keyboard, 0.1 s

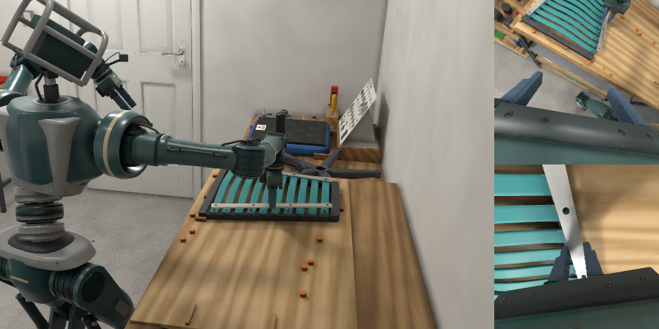R 102 762 1517, 0 100 0, 6 0 -100, 23. L -359 481 1607, 60 80 2, 12 -7 -99, 110. Base. Camera 1641, 1 38 92, 100 -3 0

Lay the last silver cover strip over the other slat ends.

R> a2 f2 w3 x23
